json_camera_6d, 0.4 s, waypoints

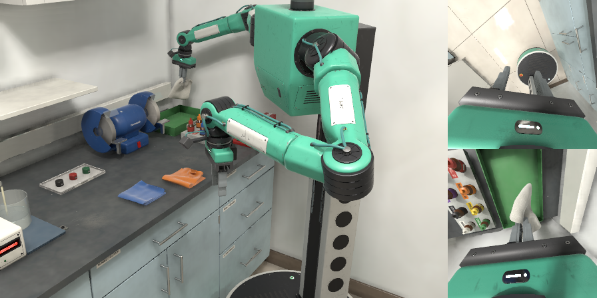R -205 -344 2346, -12 88 45, -84 -33 43, 4. L -13 99 1262, 0 92 40, -27 -38 88, 54. Base. Camera 832, 1 -92 -39
{"right": {"position": [-0.205, -0.344, 2.346], "rotation": [-0.528, 0.327, -0.784, -0.841, -0.332, 0.428], "gripper": 0.004}, "left": {"position": [-0.013, 0.099, 1.262], "rotation": [-0.964, 0.103, -0.247, -0.267, -0.385, 0.884], "gripper": 0.054}, "base": [0.000, 0.000, 0.000]}

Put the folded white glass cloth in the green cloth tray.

{"right": {"position": [-0.236, -0.301, 2.425], "rotation": [-0.527, 0.332, -0.782, -0.835, -0.377, 0.402], "gripper": 0.000}, "left": {"position": [-0.013, 0.099, 1.262], "rotation": [-0.964, 0.103, -0.247, -0.267, -0.385, 0.883], "gripper": 0.054}, "base": [0.000, 0.000, 0.000]}
